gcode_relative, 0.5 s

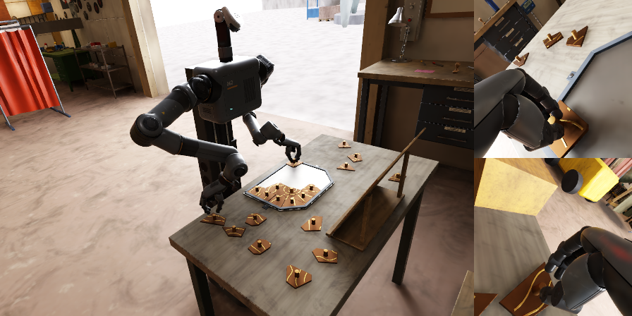R 260 -352 56, -5 -4 -100, -71 -70 7, 20, tips 16 28 123, 25 65 125, 6 65 124, -13 40 66. L 267 189 45, 5 4 -100, -43 -90 -6, 4, tips 16 -35 123, 24 -57 124, 6 -55 124, -14 -43 57. Base. Camera 1073 -907 802, -66 58 -47, 70 71 -10

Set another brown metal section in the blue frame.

T1 G91 G1 X0.2 Y0.0 Z-25.7 A0.0 B0.0 C0.0 S10.6
T1 M100 (thumb) -0.1 5.1 0.0
T1 M100 (index) -0.1 -4.9 0.0
T1 M100 (middle) 0.0 -4.7 -0.2
T2 G91 G1 X-0.5 Y-0.4 Z-7.0 A1.8 B0.4 C0.0 S0.0
